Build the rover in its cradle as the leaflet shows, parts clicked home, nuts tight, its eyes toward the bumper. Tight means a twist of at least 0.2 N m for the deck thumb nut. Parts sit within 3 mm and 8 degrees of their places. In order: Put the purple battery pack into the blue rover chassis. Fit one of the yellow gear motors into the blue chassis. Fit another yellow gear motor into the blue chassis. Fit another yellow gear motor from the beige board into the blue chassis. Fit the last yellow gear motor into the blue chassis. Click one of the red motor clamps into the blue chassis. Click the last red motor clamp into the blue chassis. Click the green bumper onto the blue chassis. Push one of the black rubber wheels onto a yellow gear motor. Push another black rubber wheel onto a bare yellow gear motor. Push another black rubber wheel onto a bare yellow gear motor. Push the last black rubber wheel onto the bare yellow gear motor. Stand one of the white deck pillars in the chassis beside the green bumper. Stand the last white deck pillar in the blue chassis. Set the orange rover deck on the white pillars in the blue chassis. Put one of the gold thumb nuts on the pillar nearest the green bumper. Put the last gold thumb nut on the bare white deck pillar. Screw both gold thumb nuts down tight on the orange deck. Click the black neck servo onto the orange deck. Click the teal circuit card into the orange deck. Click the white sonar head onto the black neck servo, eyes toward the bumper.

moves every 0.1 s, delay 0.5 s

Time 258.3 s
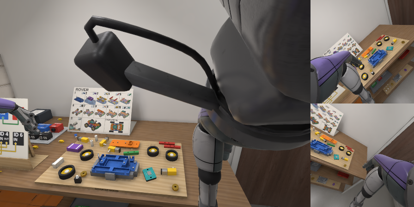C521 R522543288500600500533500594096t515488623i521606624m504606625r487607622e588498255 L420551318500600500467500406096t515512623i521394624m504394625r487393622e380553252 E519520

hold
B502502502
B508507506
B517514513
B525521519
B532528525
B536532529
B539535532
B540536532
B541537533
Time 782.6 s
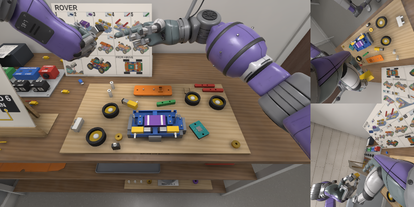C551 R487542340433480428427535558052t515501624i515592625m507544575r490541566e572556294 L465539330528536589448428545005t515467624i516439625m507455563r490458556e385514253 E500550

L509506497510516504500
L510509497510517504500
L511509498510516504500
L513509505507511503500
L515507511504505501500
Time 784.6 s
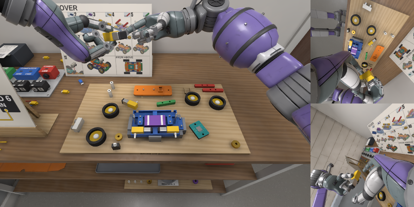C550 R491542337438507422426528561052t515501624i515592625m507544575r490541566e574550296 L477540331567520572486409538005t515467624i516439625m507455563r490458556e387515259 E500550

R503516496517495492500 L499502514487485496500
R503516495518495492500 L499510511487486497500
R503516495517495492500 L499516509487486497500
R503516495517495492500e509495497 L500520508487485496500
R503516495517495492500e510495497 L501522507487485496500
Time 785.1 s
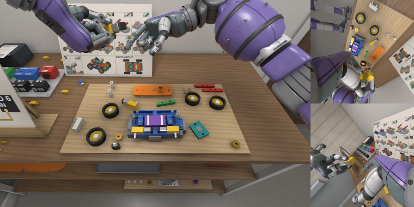C551 R494551334448539424423519561052t515501624i515592625m507544575r490541566e576548296 L476537336556528578476416548005t515467624i516439625m507455563r490458556e391511263 E500550

R503516495517495493500e510497497 L500521507488486496500
R503517494517495493500 L500521507487486496500
R503516494518495492500 L500521508487486496500e509498510
R504516494517495492500 L500521508487486497500e509498510
R504516494517495493500 L500521508488486497500
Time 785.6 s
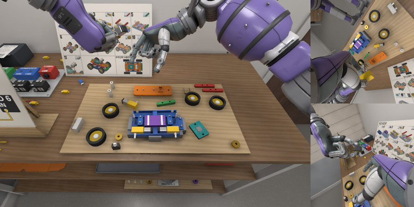C551 R496560333461565435421512560052t515501624i515592625m507544575r490541566e579547295 L475545341539543582458429557005t515467624i516439625m507455563r490458556e394510268 E500550

R504517494517495493500 L500522508487486496500
R503518493517495492500 L500521508487486496500
R504517493517495492500 L500521509487486496500
R504517492517495492500 L500522509487486496500t505473489r500499500
R505517492517495492500 L499522509487486497500
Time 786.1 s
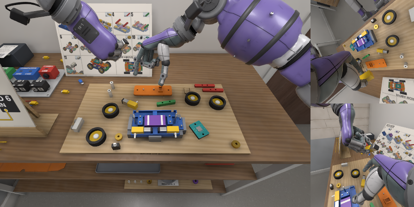C550 R498570330477587456417505555052t515501624i515592625m507544575r490541566e584545293 L475557345522560577439446559005t515467624i516439625m507455563r490458556e398510273 E500550

R505518493516495493500 L499521509487486497500e511505511
R504518494513496495500 L500520509488486496500e511506511
R503519496508498496500 L500522509488486496500e511508511
R501512498504499498500 L499522509487486496500e511508510
L499522509487486496500e512509511
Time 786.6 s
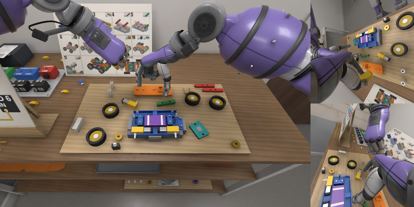C551 R501580328494599487412501547052t515501624i515592625m507544575r490541566e590546290 L474570349507577563420466550005t516467624i516439625m507455563r490457556e404515280 E500550

L499521509488486497500e513511511
L499521510488486497500t502473489
L498522511487486496500
L499520512488486496500
L498521512488486497500
